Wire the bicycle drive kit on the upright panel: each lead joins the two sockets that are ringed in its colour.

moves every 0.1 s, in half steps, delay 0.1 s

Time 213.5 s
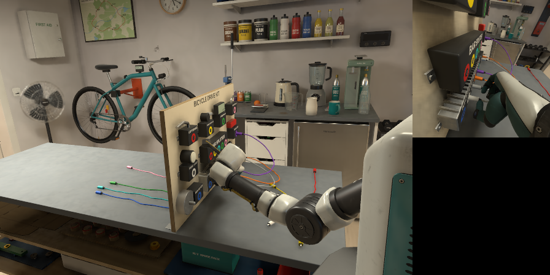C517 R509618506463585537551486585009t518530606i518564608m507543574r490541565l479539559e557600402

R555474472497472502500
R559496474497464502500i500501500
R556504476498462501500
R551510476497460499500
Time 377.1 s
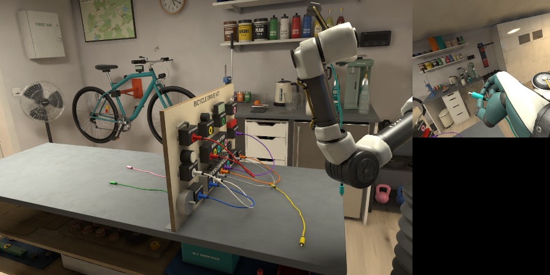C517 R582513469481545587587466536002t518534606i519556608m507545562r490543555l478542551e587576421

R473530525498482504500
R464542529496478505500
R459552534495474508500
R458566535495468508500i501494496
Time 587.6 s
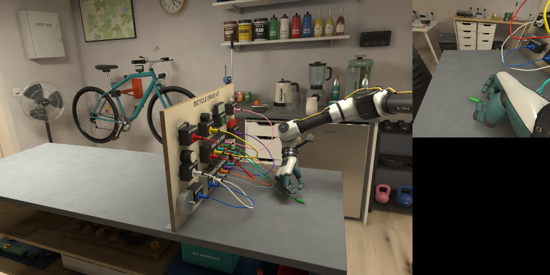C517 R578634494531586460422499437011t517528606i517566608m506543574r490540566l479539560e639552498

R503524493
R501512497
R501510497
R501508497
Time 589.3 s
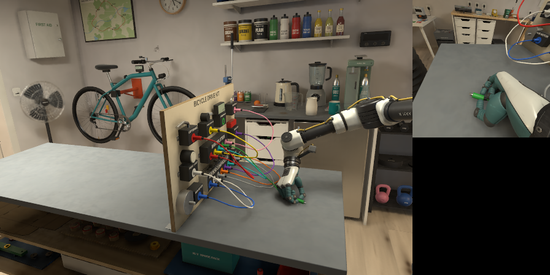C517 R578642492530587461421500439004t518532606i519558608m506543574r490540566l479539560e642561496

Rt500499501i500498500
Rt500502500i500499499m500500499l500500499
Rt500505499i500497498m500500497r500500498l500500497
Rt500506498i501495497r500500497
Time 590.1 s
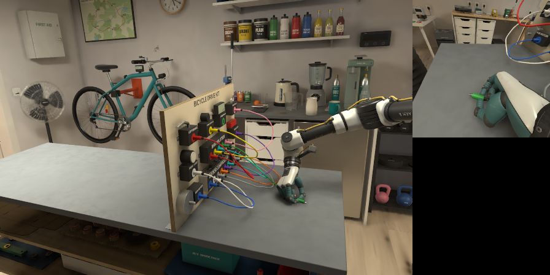C517 R579643493530587461421500439001t518534606i519556607m506543570r490540563l479540556e642561496

Rt500505498m500500497r500500497l500500498
hold
Rt500506497i502491496m500500497r500500497l500500498
R502496496t500509495i502488494m500500497r500501498l500501498
R502488496t500510495
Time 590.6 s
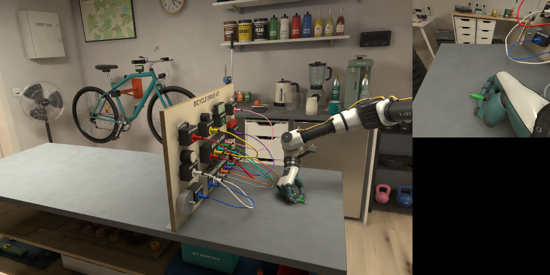C517 R579643493530587461421500439001t519534606i519556608m506543566r491540558l479540553e642561496

R502478496i501487493m500501498r499501499l500501498
R502468499t500507496i499490494r499501499
R502458499t501505497i499492496m500501499
R501448502498502497500m500501499r500501499
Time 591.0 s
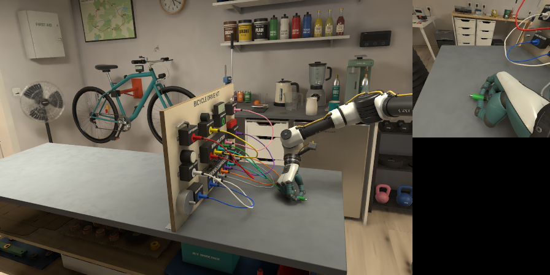C517 R579639493530587461421500439001t517534606i520555609m506544563r490541557l478542551e641556497

R497430518491504489500r500501499
R488412535487508482500r500502499
R478404541487516478500
R467406538491520477500t500507497i501490495
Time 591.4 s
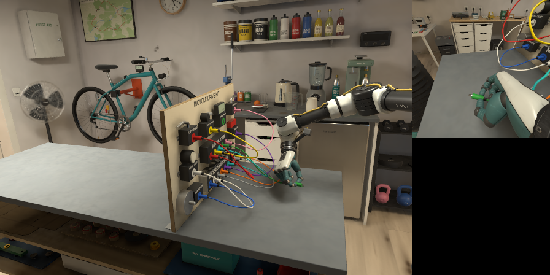C517 R577625498535582455419503442001t518534607i520555609m506545563r490543556l478542551e638549498

R458414532496526477500t500508496i501489494
R452420524498532478500t500510495i501488493
R451428520502536480500t501511494i501487492
R452436517503536482500t501508496i501490494
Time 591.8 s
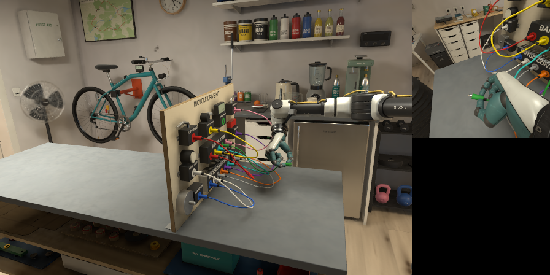C517 R568609504537575446410514458001t517534607i520555609m506545563r490543556l478542551e635555497

R455444515504536484500t501505497i500493496
R456452512505538485500i500492496
R458458511509538488500i501493496
R460464510509538488500
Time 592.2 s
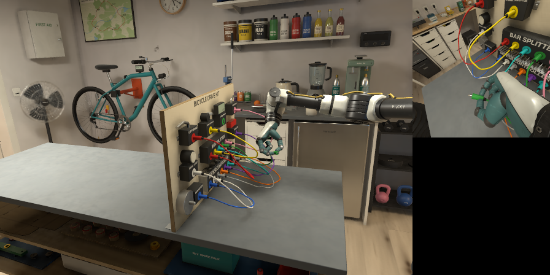C517 R558599508531573439405525482001t518534607i519555609m506545563r490543556l478542551e631556496

R458468509508538490500
R460474508508538490500
R462478506509538492500
R463482508509540492500
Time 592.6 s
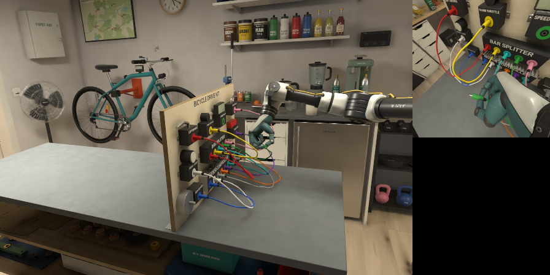C517 R549593510520575437406533509001t518534607i518555609m506545563r490543556l478542551e630556496

R465486507509540492500
R466488506510540494500
R468490505510538494500
R472490508511538496500
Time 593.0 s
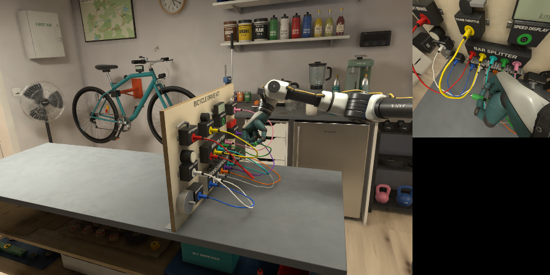C517 R541591512507578438414536535001t518534607i518555609m506545563r490543556l478542551e630556496

R472492508510540497500
R474494506510540497500
R477496504511540498500
R480498505511540498500
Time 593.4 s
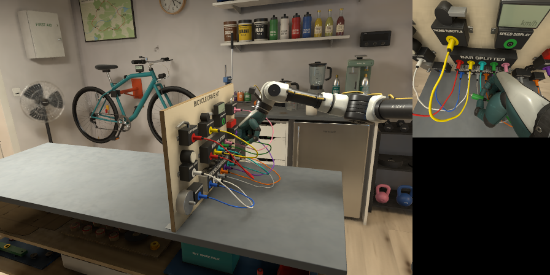C517 R535590514494582443427535559001t518534607i518555609m506545563r490543556l478542551e630557495

R484498508512540500500
R483500506510538501500
R486498508513538502500
R488498507513540502500t500506497i502492496
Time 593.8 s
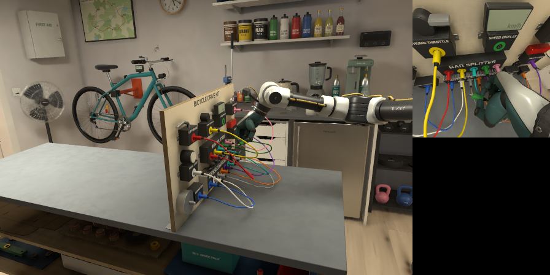C517 R530591516480586453446530579001t518534607i518555609m506545563r490543556l478542551e631559495

R493498509514540503500t500505497
R493496509513538506500
R496496509514536508500
R499494510514536508500
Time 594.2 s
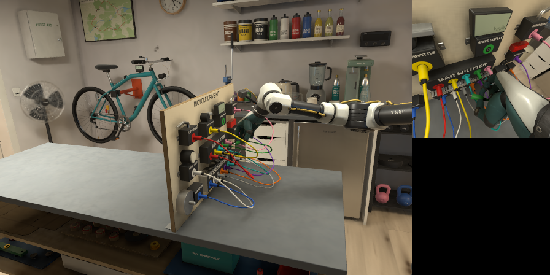C517 R528591519467589468468521592001t518534607i520555609m506545563r490543556l478542551e630564494

R503492510516536507500
R506486510516538507500
R509482511517538509500t500506497
R512478512517536509500t500507496i500491494
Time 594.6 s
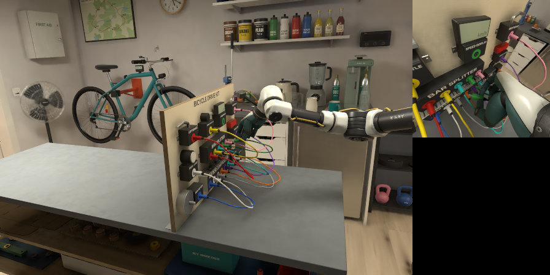C517 R528590523456589487492510599001t518534607i520555609m506545563r490543556l478542551e628570491

R516472511517536506500t500505497i500493496
R520468509519536505500i501492496
R522460510518536503500t501507496i502491495
R527452510518536503500t501508496i502490494
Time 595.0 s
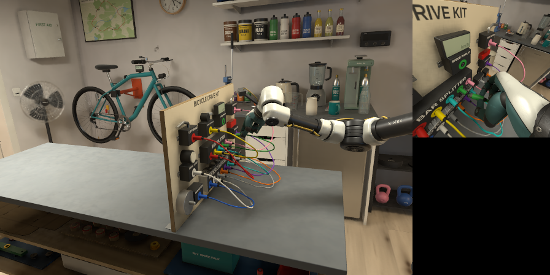C517 R531584526452587510516498599001t517534607i519555609m506545563r490543556l478542551e623578486

R531440512516538500500t501509495i502489493
R531434512514538496500t501510494i503488492
R512448516510532494500t501511494i502487492
R488472519506524494500
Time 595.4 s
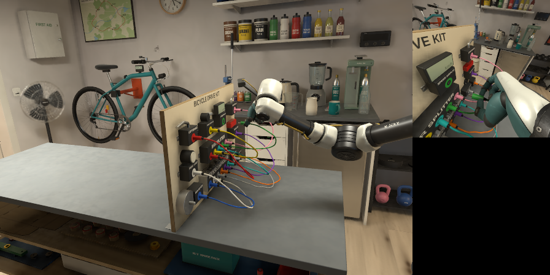C517 R536573530457585530540488591001t517534607i518555609m506545563r490543556l478542551e613581479

R466500518504514495500
R456516517
R463518515502500499500
R472510512t501510494i501488493
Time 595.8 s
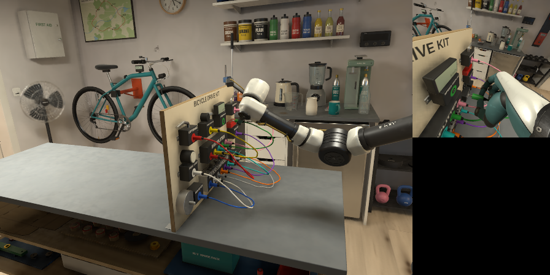C517 R529574534463586535547485587001t517534607i520555609m506545563r490543556l478542551e599581469

R485500507i501489493
Rt500506496i500492495
R502496499t500505497i500493496
hold
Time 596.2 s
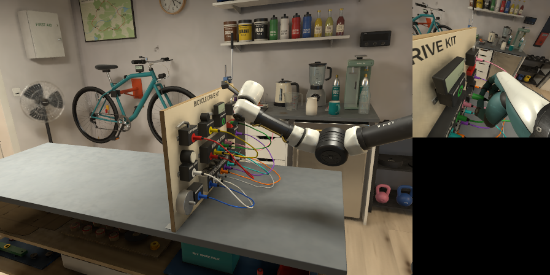C517 R526575535463586535547485587001t517534607i518555609m506545563r490543556l478542551e596579467

hold
hold
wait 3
R492494507501506502500
R481494511501512502500
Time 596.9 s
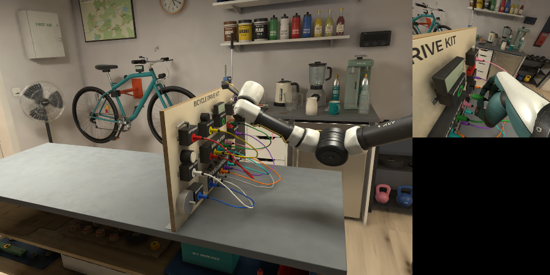C517 R526575535462586535547485587001t517534607i518555609m506545563r490543556l478542551e596579467

R477494509
R484496505500506500500
hold
R502494499501500502500
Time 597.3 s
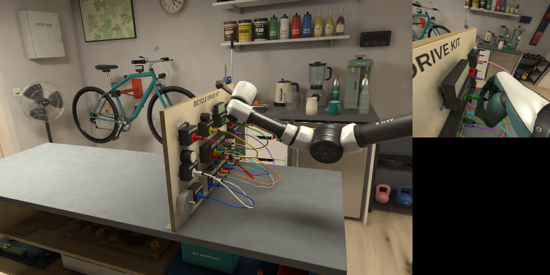C517 R522575538464586537552485584001t517534607i518555609m506545563r490543556l478542551e590575463

hold
hold
R503496498
hold
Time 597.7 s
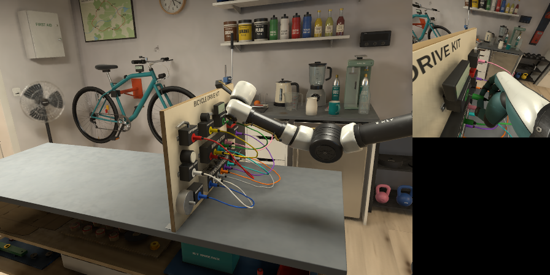C517 R522575538464585537552485584001t517534607i518555609m506545563r490543556l478542551e589575463

R502498496500502500500
R499498498
R494496501
R490494503
R491494501500500500500
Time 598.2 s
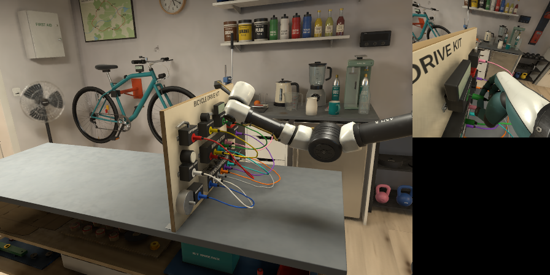C517 R521575538464585538553485584001t517534607i518555609m506545563r490543556l478542551e589574462

R493496500i502492496
Rt502506497i502490495
Rt502507496i502489494
R495500499t503509495i502488493
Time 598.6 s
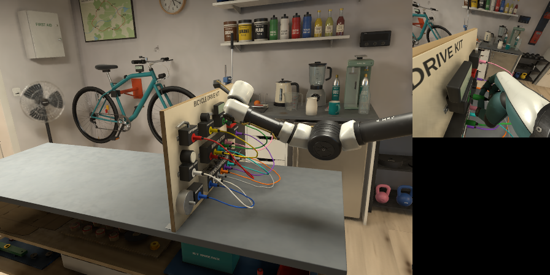C517 R521575539464586538553485583001t516534606i519555609m506545563r490543556l478542551e587572462

Rt503510495
Ri503487492
R499498498
R503498498
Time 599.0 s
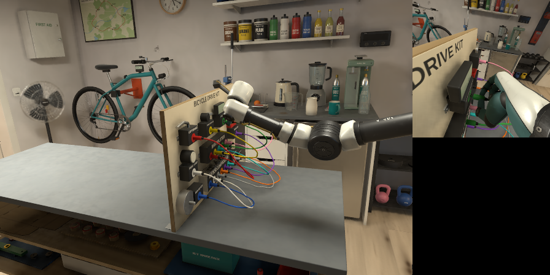C517 R521575539464585538553485583001t516534606i518555609m506545563r490543556l478542551e587572462

R509498495t503511494
R514502492
R514502489t502509495i502488493
Rt502506497i502491495
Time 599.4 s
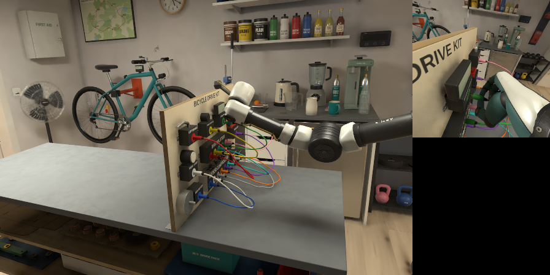C517 R522576538464586537553485584001t517534606i519555609m506545563r490543556l478542551e589574462

R507494496t501505498i501493496
Rt501505497
hold
hold
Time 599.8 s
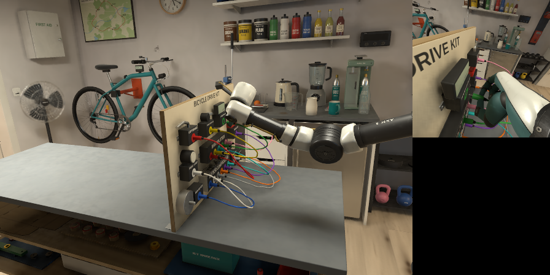C517 R523576538464585537553485584001t517534607i519555609m506545563r490543556l478542551e590575463

R502496499500502500500
R500496500500504500500
R496496500
R491496501
